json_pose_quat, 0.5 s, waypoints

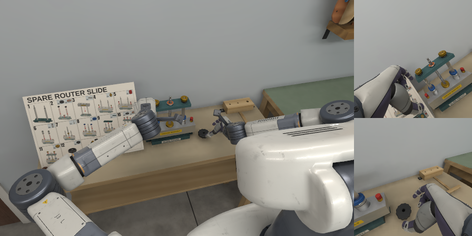R 675 -177 66, 42 44 -80, 72 -69 0, 45, tips 15 5 124, 15 88 125, 7 43 74, -10 40 66, -21 39 59. L 658 96 223, 40 -9 -91, -91 9 -41, 46, tips 15 -5 125, 15 -88 125, 6 -43 74, -10 -40 66, -21 -39 59. Base. Camera -32 203 890, 69 -21 -70, -26 -97 4
{"right": {"position": [0.675, -0.177, 0.066], "rotation": [0.125, -0.872, -0.373, -0.293], "gripper": 0.045, "thumb": [0.015, 0.005, 0.124], "index": [0.015, 0.088, 0.125], "middle": [0.007, 0.043, 0.074], "ring": [-0.010, 0.040, 0.066], "little": [-0.021, 0.039, 0.059]}, "left": {"position": [0.658, 0.096, 0.223], "rotation": [0.123, -0.653, 0.728, -0.171], "gripper": 0.046, "thumb": [0.015, -0.005, 0.125], "index": [0.015, -0.088, 0.125], "middle": [0.006, -0.043, 0.074], "ring": [-0.010, -0.040, 0.066], "little": [-0.021, -0.039, 0.059]}, "base": [0.000, 0.000, 0.000]}

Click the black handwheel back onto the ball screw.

{"right": {"position": [0.675, -0.180, 0.063], "rotation": [0.125, -0.871, -0.374, -0.292], "thumb": [0.014, 0.005, 0.124], "ring": [-0.010, 0.041, 0.065]}, "left": {"position": [0.627, 0.123, 0.168], "rotation": [0.148, -0.653, 0.724, -0.164], "thumb": [0.015, -0.005, 0.124], "middle": [0.006, -0.044, 0.074]}}
